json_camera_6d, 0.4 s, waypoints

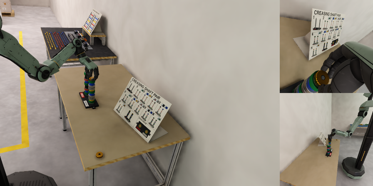R -358 -112 1492, -12 85 51, 88 33 -35, 27, tips 16 30 148, 31 79 150, 7 73 148, -13 51 67. Base. Camera 947, 13 -85 -51
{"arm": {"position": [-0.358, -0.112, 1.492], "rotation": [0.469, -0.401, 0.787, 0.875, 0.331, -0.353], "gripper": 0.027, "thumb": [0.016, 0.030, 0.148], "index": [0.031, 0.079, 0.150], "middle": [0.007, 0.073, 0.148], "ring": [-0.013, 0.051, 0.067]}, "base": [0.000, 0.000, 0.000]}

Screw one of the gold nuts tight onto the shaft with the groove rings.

{"arm": {"position": [-0.355, -0.115, 1.496], "rotation": [0.475, -0.400, 0.784, 0.872, 0.338, -0.355], "gripper": 0.014, "thumb": [0.020, 0.033, 0.148], "index": [0.030, 0.078, 0.150], "middle": [0.007, 0.072, 0.147], "ring": [-0.013, 0.051, 0.067]}, "base": [0.000, 0.000, 0.000]}
